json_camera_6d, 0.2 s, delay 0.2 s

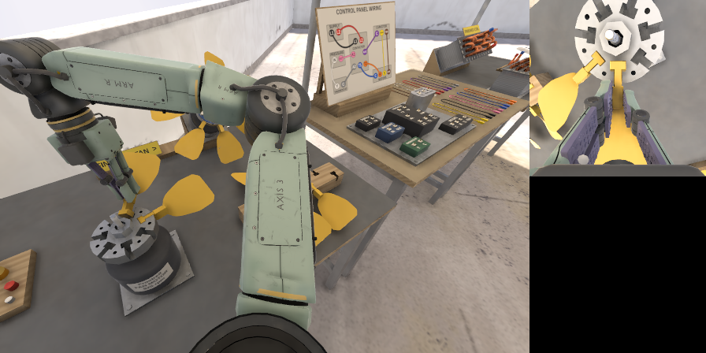R -302 31 461, 15 78 60, -99 16 4, 13. Base. Camera 558, 0 -73 -69
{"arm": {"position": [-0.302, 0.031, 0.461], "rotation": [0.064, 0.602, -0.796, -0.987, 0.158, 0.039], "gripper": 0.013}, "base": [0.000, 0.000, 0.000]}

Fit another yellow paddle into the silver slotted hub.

{"arm": {"position": [-0.302, 0.033, 0.466], "rotation": [0.077, 0.553, -0.830, -0.989, 0.149, 0.007], "gripper": 0.007}, "base": [0.000, 0.000, 0.000]}
